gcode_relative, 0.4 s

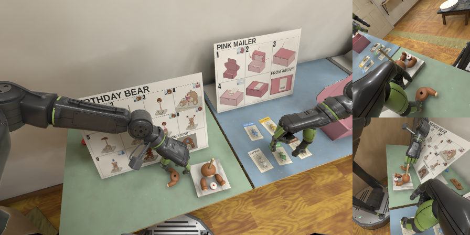R 320 -325 164, -41 11 -91, 26 97 0, 28, tips 15 17 125, 15 77 125, 7 43 74, -10 41 66, -21 39 59. L 297 1 58, -13 3 -99, 18 98 0, 29, tips 15 -17 124, 15 -77 125, 6 -44 74, -10 -40 66, -22 -39 60. Base. Head 0 53. Camera 97 -2 628, 60 0 -80, 0 -100 0

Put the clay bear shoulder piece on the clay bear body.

T1 G91 G1 X0.0 Y0.0 Z0.0 A0.0 B0.0 C0.0 S28.0
T2 G91 G1 X-1.2 Y0.6 Z-8.6 A0.1 B-0.4 C0.1 S29.2
